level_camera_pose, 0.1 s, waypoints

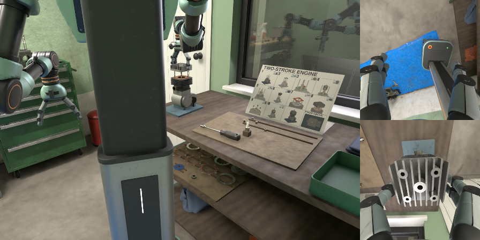R 0 269 1422, 0 100 1, -69 -1 73, 93, tips 0 -55 146, 12 55 147, -12 55 147. L -498 374 906, 1 100 0, 97 0 26, 126, tips 0 75 145, 12 -74 147, -12 -74 147. Base. Camera 540, -1 40 92, 100 2 0
R500567606500600501431499573093t500500500i500500500m500500500 L375594476501600500597500526126t500500500i500500500m500500500 B500500500

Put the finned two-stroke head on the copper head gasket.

R500569606499600500431499573079t500537495i500470498m500470498 L375594476501600501596499526126
